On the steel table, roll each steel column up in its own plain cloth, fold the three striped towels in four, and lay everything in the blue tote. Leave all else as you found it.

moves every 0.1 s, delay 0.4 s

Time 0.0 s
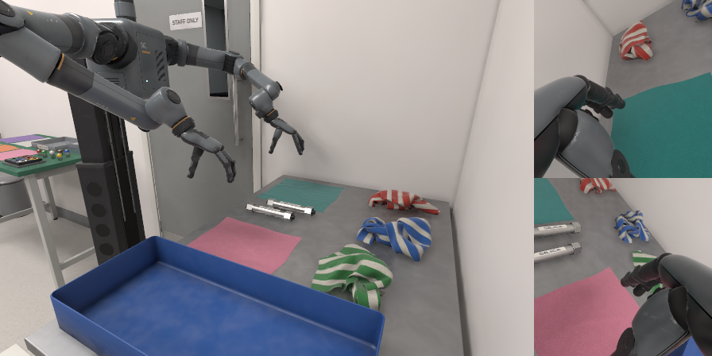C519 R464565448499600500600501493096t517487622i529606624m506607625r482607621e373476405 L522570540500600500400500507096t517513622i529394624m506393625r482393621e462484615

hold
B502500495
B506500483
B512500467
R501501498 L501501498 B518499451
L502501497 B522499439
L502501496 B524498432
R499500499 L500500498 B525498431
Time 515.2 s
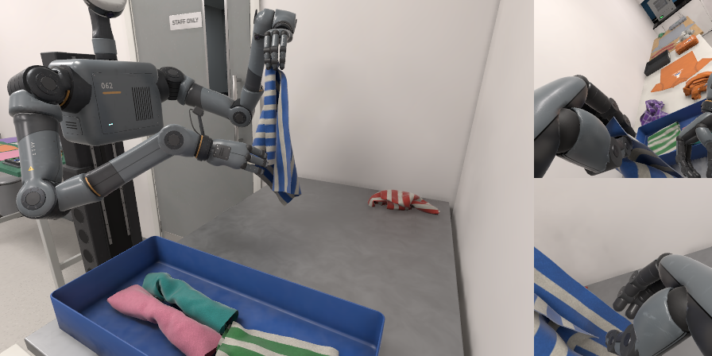C519 R497555447557543570578500437023t517529623i525567624m506569624r485569621e369573421 L507492472494591460513541590000t517453620i524443624m506443624r487447621e478532545

R509503510
R508502509
R505501505
R502500502
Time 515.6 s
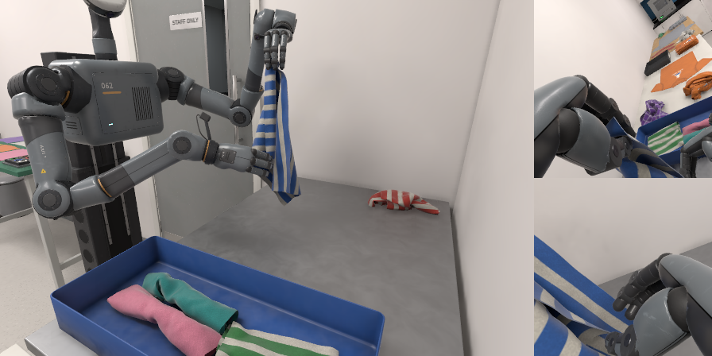C519 R501557453559541570577500436025t517526623i525567625m506568625r486568621e372574426 L507492472494591459513541590000t517453620i524443624m506443624r487447621e478532545

hold
hold
hold
hold
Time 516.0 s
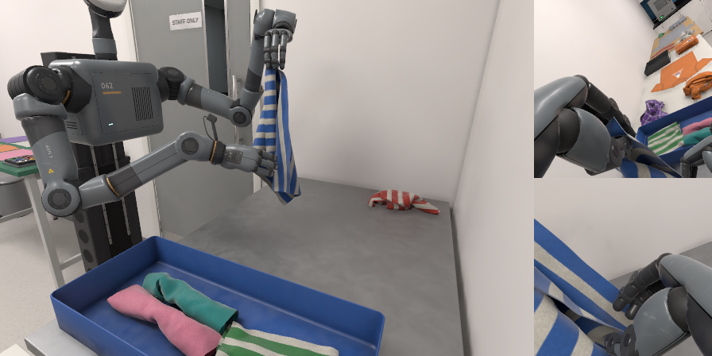C519 R504558456559541570577500436026t517526624i525568625m506568625r486568621e374574428 L507492472494591459513541590000t517453620i524443624m506443624r487447621e478532545

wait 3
R502498502e503498497
R505497505e506496494
R506496506e508496494
R506495506t500501500i500499500r500498500e508496495
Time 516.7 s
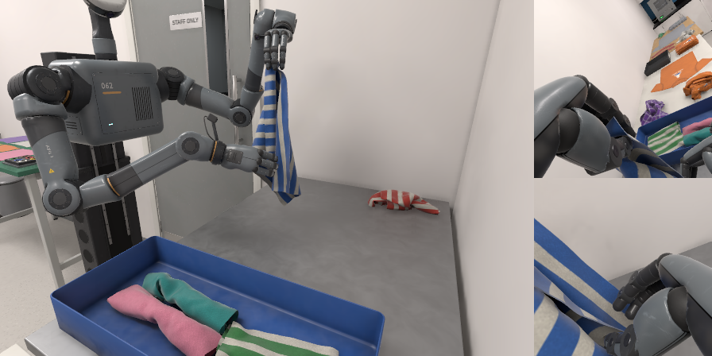C519 R504558456559541570577500436026t517526624i525568625m506568625r486568621e374574429 L507492472494591459513541590000t517453620i524443624m506443624r487447621e478532545

R504494505m500498500e506497498
R502493504t500503500i500498500m500497500r500498500e505498500
R501492504t500504499i500498499m500499499r500495500e505499501
R501492504t501511497i500494498m500498499r500495500e505499501
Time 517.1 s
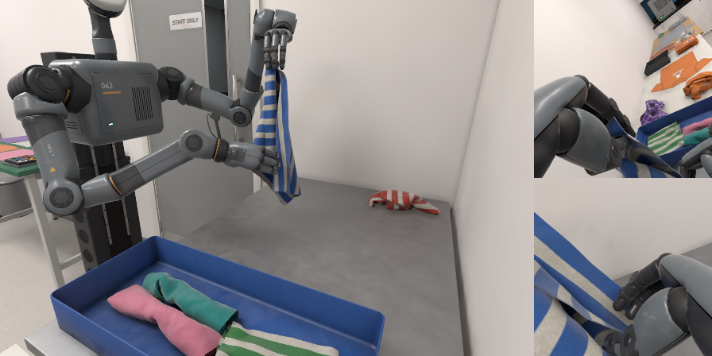C519 R506557458559541570577500436026t517526624i525568625m506568625r486568621e376573427 L507493472494591459513541590000t517453620i524443624m506443624r487447621e478532545

Rt500502500i500498500m500499500r500497500e503500501
Rt500506499i500497500m500498500r500497500
Rt501509497i500495499m500496499
Rt500498501i500500501m500498501r500501500
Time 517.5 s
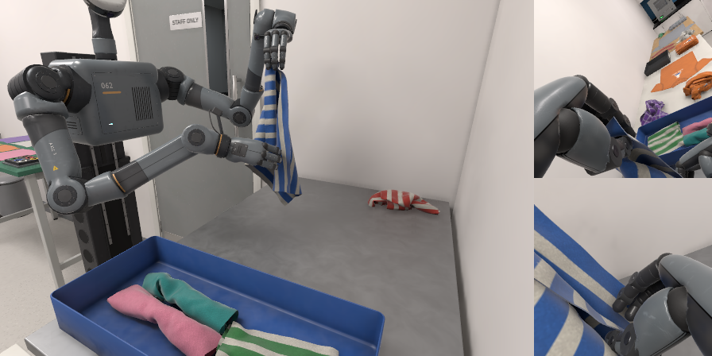C519 R507554460559541570577500436018t517531623i525564624m506566624r486563621e379572426 L507492472494591459513541590000t517453620i524443624m506443624r487447621e478532545

Rt500497501i500501500m500501500r500498500
Rt500501500i500499500m500499500
Rt499498501i500499500m500499500r500499500
Rt500507498i500495499m500497499r500497500
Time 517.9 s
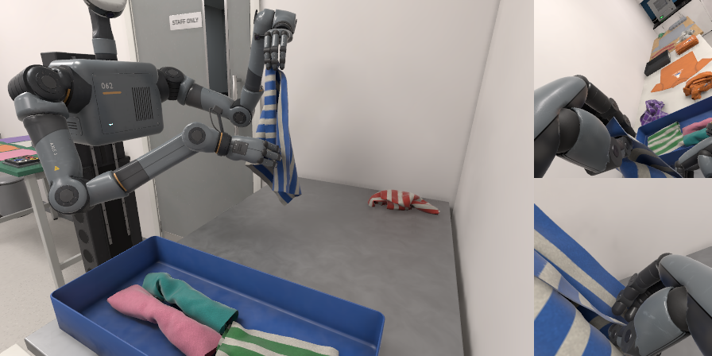C519 R507553460559541570577500436007t518538621i525560623m506563623r486561621e379572427 L507492472494591459513541590000t517453620i524443624m506443624r487447621e478532545

Rt501513496i499492498m500495499
Rt502516494i499491497m500495498r500497500
Rt499494502i500503501m500500501r500501500
Rt500495502i500502501r500499500
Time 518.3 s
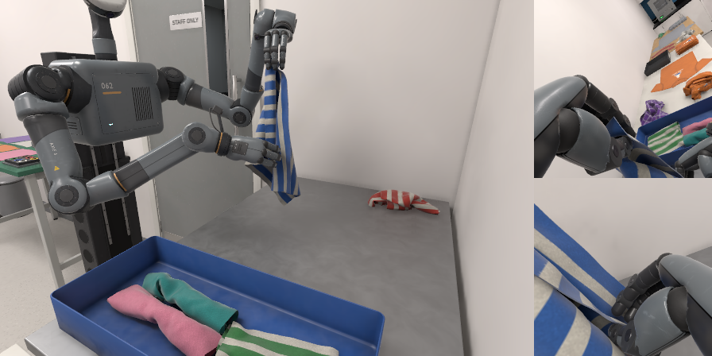C519 R507553460559541570577500436010t517535623i525560624m506562624r486560621e379572427 L507492472494591459513541590000t517453620i524443624m506443624r487447621e478532545

Rt501503499i500497499m500500501
Rt502515494i499491497m500496498r500497500
Rt502518493i499489496m500495498
Rm500496498
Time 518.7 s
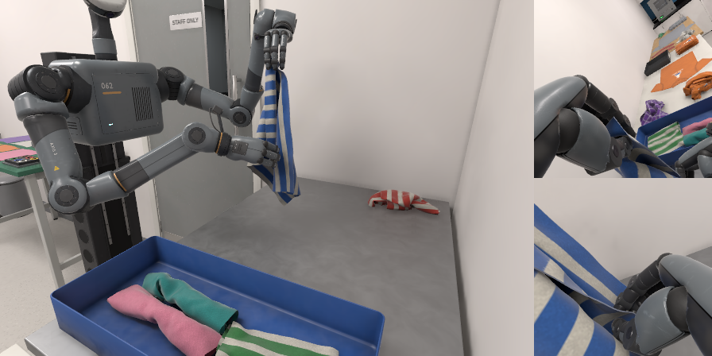C519 R507553460559541570577500436001t517541621i524558623m506559623r486558621e379572427 L507492472494591459513541590000t517453620i524443624m506443624r487447621e478532545

hold
Rr500499500
Ri499489496m500497499
hold
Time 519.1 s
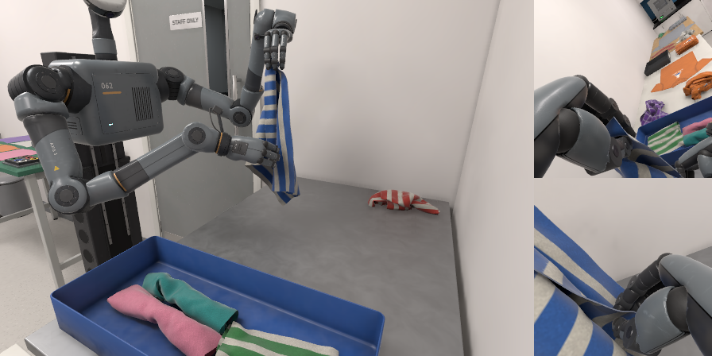C519 R507553460559541570577500436000t517544620i524557623m506557623r487555621e379572427 L507492472494591459513541590000t517453620i524443624m506443624r487447621e478532545

Rt502513494
Rr500499500
Rm500497499
hold
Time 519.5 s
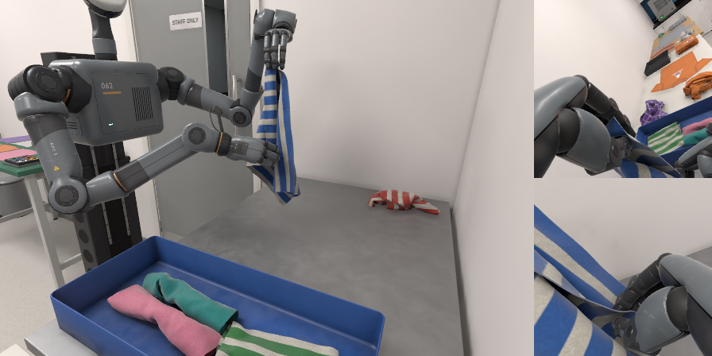C519 R507553460559541570577500436000t517544620i524557624m506556623r487554621e379572427 L507492472494591459513541590000t517453620i524443624m506443624r487447621e478532545

hold
hold
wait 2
Rt502514494
hold
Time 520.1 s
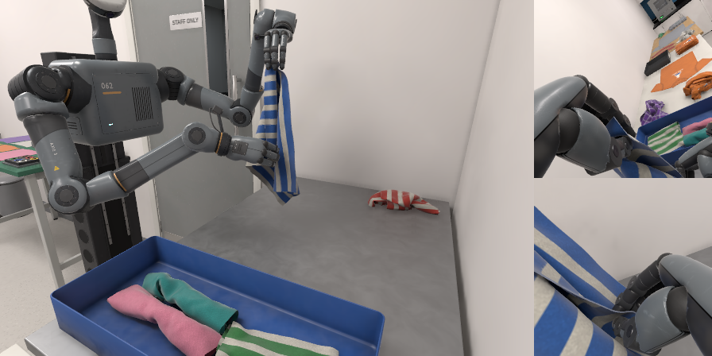C519 R507553460559541570577500436000t517544620i524557624m506556623r487553621e379572427 L507492472494591459513541590000t517453620i524443624m506443624r487447621e478532545

hold
Ri499488496
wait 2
Rm500496499r500499500
hold
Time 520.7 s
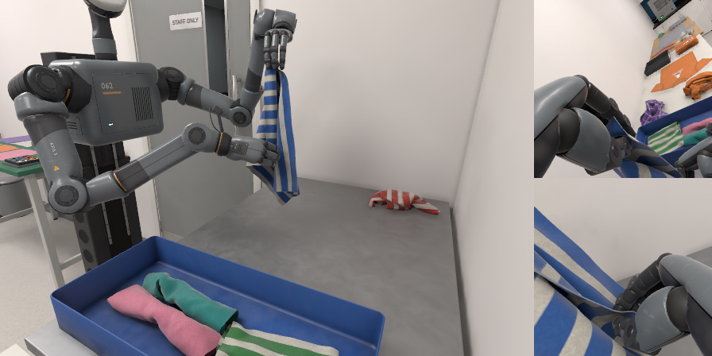C519 R507553460559541570577500436000t517545620i524557624m506556623r487553621e379572427 L507492472494591459513541590000t517453620i524443624m506443624r487447621e478532545

Rt503515494
hold
Ri499488495
Rr500499500
Ri499487495m500496498
R498499498499500501500 L499499500500499500500
R494496494497500502500 L499500501501496500500
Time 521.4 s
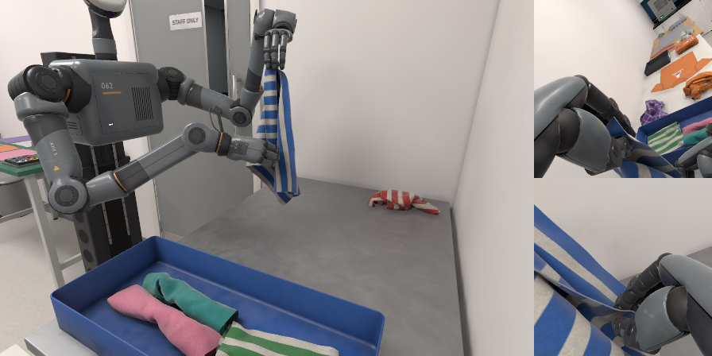C519 R507553460559541570577500436000t517545621i524556624m506555623r487552621e379572427 L507492472494591459513541590000t517453620i524443624m506443624r487447621e478532545

R491493490496500503500t503515493 L499501501501493500500
R490493488495500503500 L498501501500492500500
R489492488494500503500 L499501501500493500500
R489492488495500504500 L499502501501493500500
R490492487494500504500e499492483 L499503501501492500500
R490492487493499504500e500490481 L499503501502490500500
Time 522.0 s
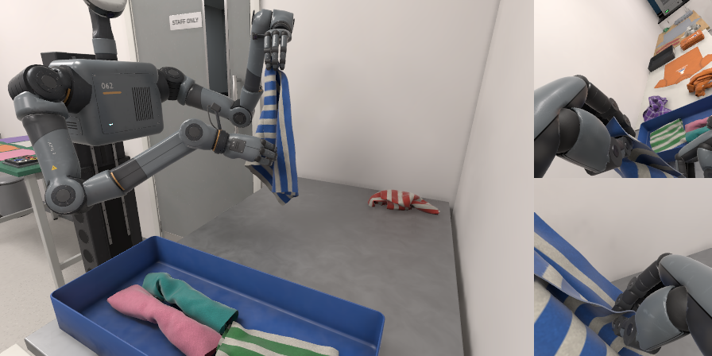C519 R504552457558546568576499436000t517545621i524556624m506555623r487552621e379570422 L507493472497592460507540591000t517453620i524443624m506443624r487447621e478533546

R489491487491499505500e501489482 L499503501502489500500
R488491486491500505500e502489483 L499504501502488500500
R489491486491500505500 L499505501501488500500
R489491486491499505500 L499505501501489500500
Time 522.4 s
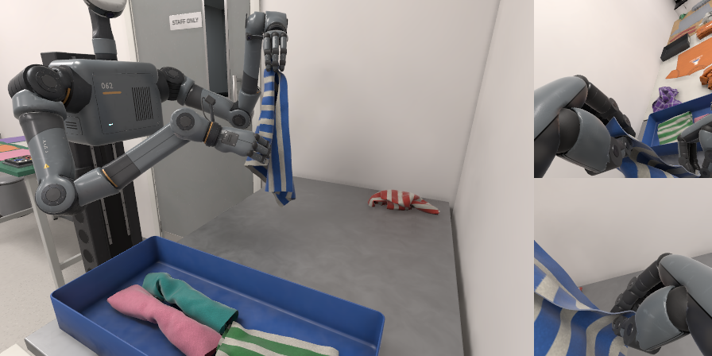C519 R500549452555553564576498436000t517545621i524556624m506555623r487552621e378568418 L507494472501592461498539592000t517453620i524443624m506444624r487447621e477535548

R489490486490499505500 L499506500502489500500
R488489486490499506500 L498506500502488501500
R489488486490499506500 L498505501502488501500
R489486486489499505500 L499506501502488500500
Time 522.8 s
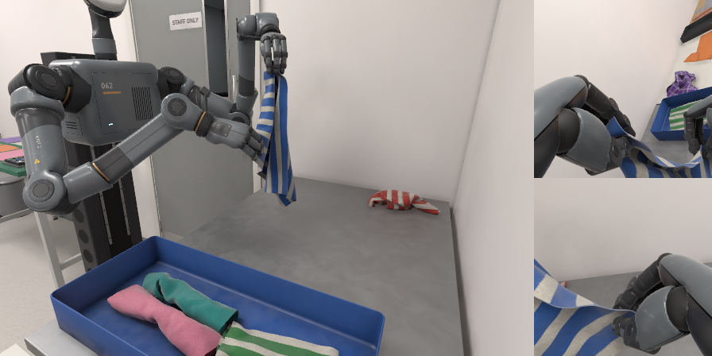C519 R495546445551565556577495436000t517545621i524556624m506555623r487552621e378564410 L506495473508593464481537591000t517453620i524443624m506444624r487447621e476537551

R489483487488499505500 L499506501501488500500
R488481487488499505500 L498507501501488501500
R488480486488500505500 L498507501501487501500
R489479487488499505500 L498507501501487500500
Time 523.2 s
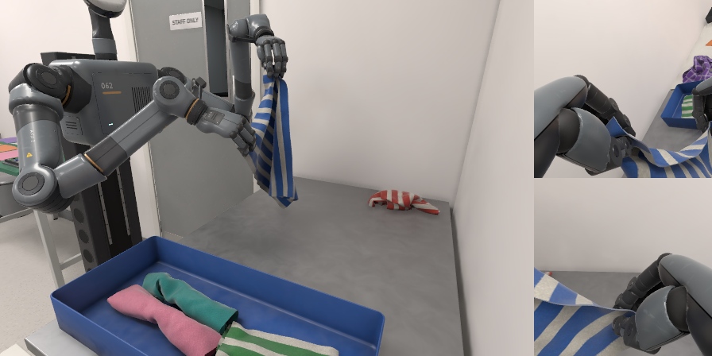C519 R490541439545576547578492439000t517545621i524556625m506555623r487552621e380558404 L506498473513594468465534587000t517453620i524443624m506444624r487447621e475538553

R490479488488499505500 L498507501501488500500
R491480490488499505500 L498507501501488501500
R492480492488499505500 L499506500501488501500
R493480494489499504500 L499505500501488501500
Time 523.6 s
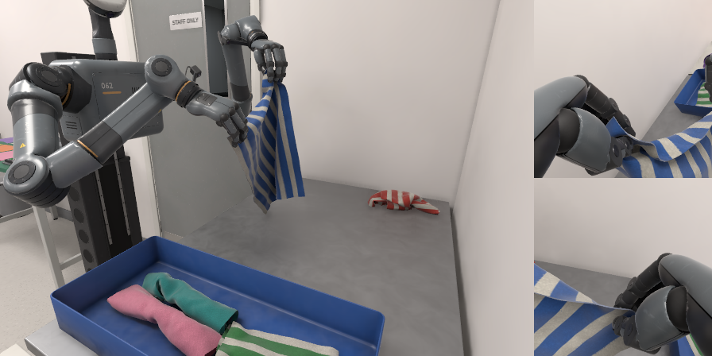C519 R485533431538587531580486442000t517545621i524557625m506555623r487552621e384549396 L506501474518595473447533578000t517453620i524443624m506444624r487447621e474539556

R493481495489500503500 L498505500501489501500
R493482496489500503500 L498505501501490501500
R494482496490499503500 L498505501501490501500
R495482497490499503500 L499505501501490501500
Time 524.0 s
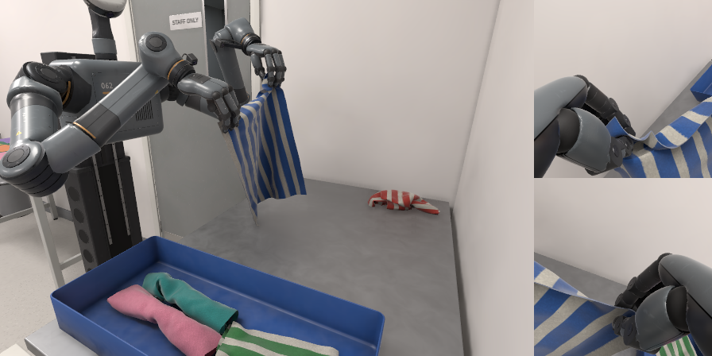C519 R481525427532593517582482445000t517545621i524557625m506555623r487552621e387542393 L505504474521595477435531569000t517453620i524443624m506444624r487447621e474538556

R495482498490499503500e507479494 L499505500501490500500
R496483499489499502500 L499505500501490500500
R496485500491500502500 L498503500501491501500
L499502500
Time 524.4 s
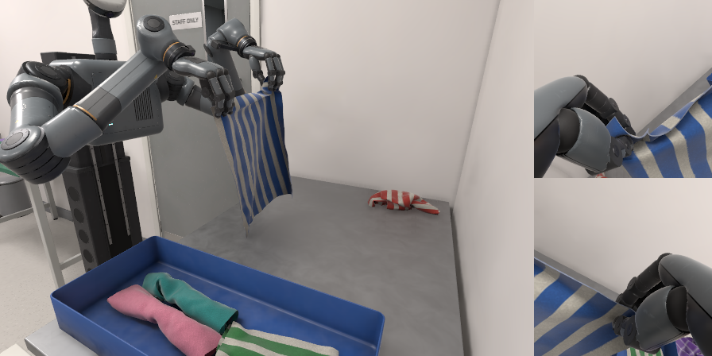C519 R478517424528596502583477449000t517545621i524557625m506555623r487552621e391534390 L505506475523596482424529558000t517453620i524443624m506444624r487447621e475537555

R499497500499500501500
R500500500
hold
hold
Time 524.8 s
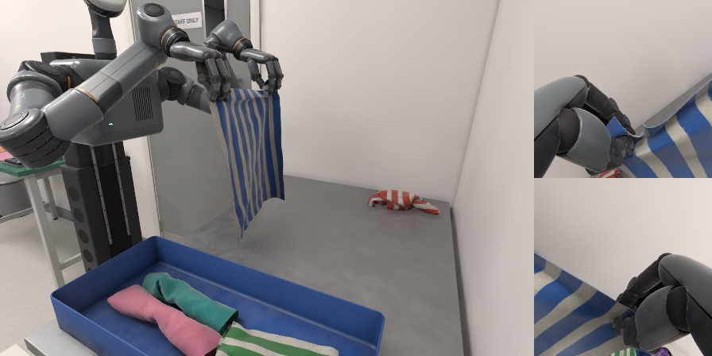C519 R476509423524596487584472454000t517546621i524557625m506555623r487552621e395526389 L504508475525596487416528546000t518453620i524443624m506444624r487447621e476536554

hold
hold
hold
hold
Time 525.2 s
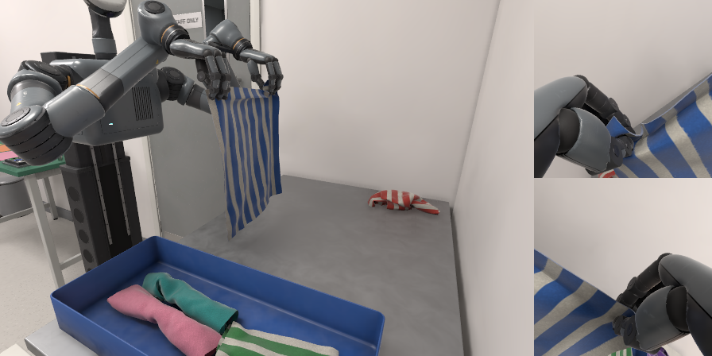C519 R476509423524596487585473454000t517546621i524557625m506555623r487552621e395525389 L504509475524596487416528546000t518453620i524443624m506444624r487447621e476536554

B497500500
B487500501
B473500501
B460500501
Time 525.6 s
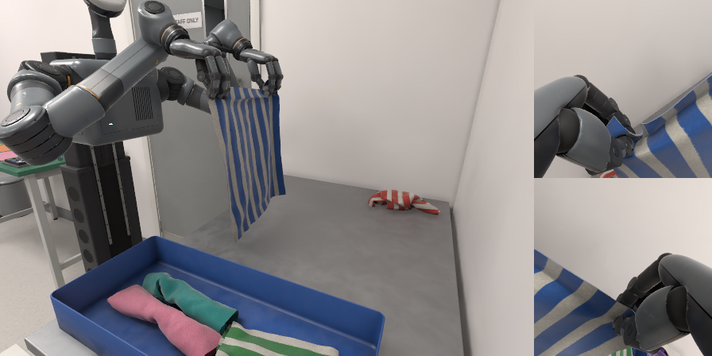C519 R476509423524596487585473454000t517546621i524557625m506555623r487552621e395525389 L504509475524596487416528546000t518453620i524443624m506444624r487447621e476536554

B450500500
B442500500
B439500500
B440500501
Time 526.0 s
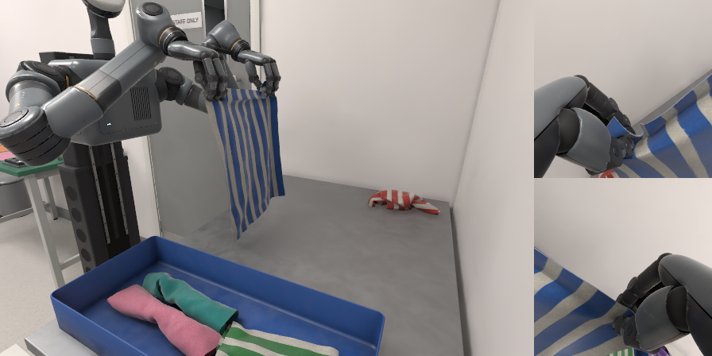C519 R473510425523596487585474454000t517546621i524557625m506555623r487552621e390525391 L501510477524596487416527546000t518453620i524443624m506444624r487447621e471536557

L501500500 B445500501
B452500501
B463500500
R502501498500500500500 B476500500
